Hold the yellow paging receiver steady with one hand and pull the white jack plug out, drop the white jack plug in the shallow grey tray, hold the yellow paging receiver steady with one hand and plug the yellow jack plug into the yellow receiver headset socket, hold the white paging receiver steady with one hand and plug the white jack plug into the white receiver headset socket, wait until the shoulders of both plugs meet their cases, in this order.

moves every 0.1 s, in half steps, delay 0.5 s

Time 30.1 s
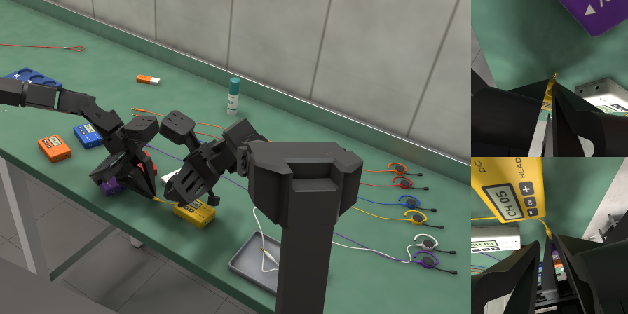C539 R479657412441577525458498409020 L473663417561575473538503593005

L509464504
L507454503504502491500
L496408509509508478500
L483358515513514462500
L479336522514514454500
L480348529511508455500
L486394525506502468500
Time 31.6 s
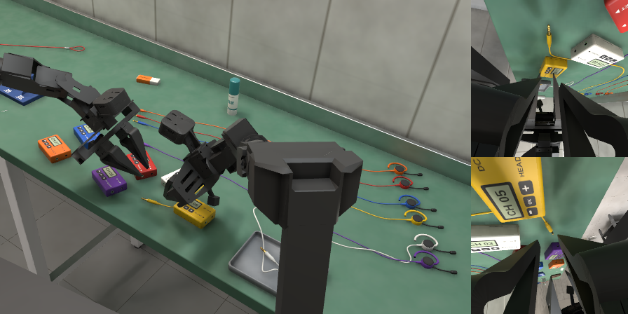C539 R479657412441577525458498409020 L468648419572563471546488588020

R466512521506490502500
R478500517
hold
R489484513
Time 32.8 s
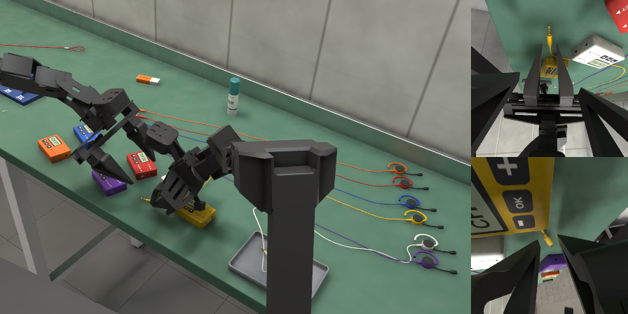C539 R472666415439577521466499406015 L468648419572563471546487588064

hold
hold
R493474506506500502520
hold
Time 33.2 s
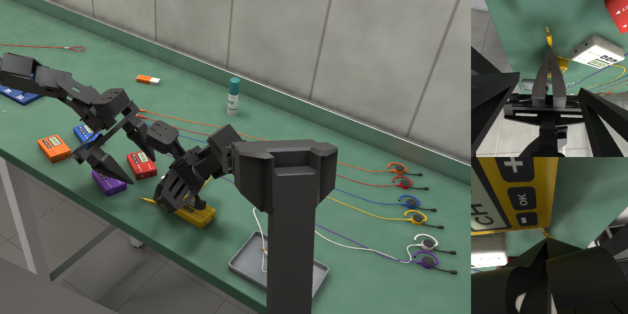C539 R472665416440577521466499406000 L468648419572563471546487588064

hold
hold
L504448506502498490500
hold
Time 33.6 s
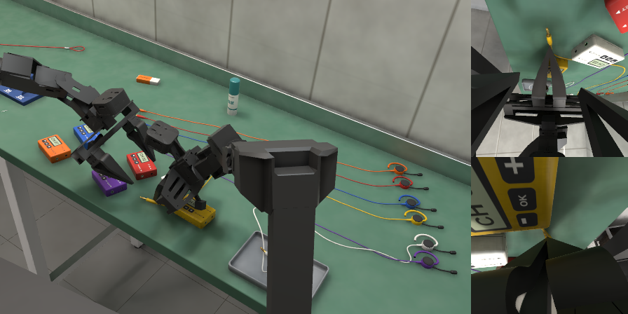C539 R472665416440577521466499406000 L468648419572563471546487588064

hold
hold
hold
hold
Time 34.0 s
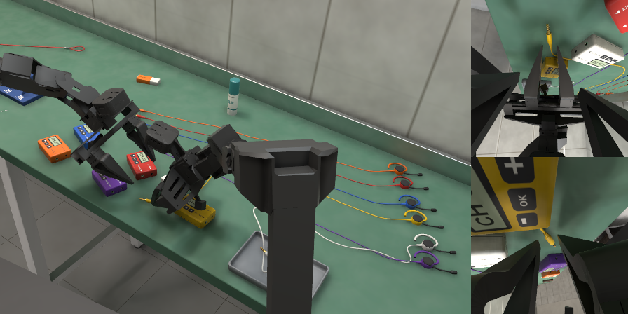C539 R472665416440577521466499406020 L468648419572563471546487588064

hold
hold
hold
hold
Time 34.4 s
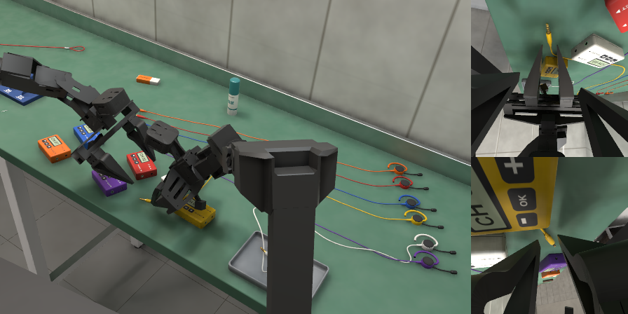C539 R472665416440577521466499406020 L468648419572563471546488588064

hold
R487480510
R481486514
R480488513
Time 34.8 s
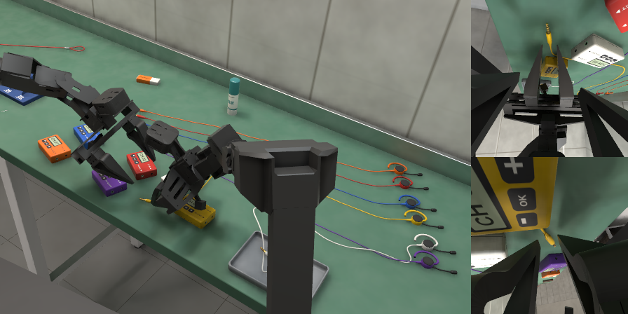C539 R472665416440577521466499406020 L468648419572563471546488588064

hold
hold
hold
hold
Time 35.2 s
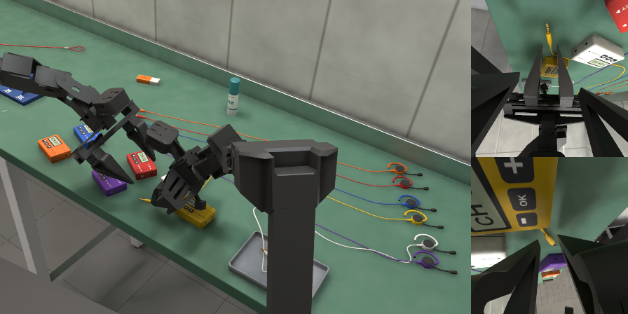C539 R472665416440577521466499406020 L468648419572563471546488588064

R494478510506500502480
R494476509
R495476507
hold
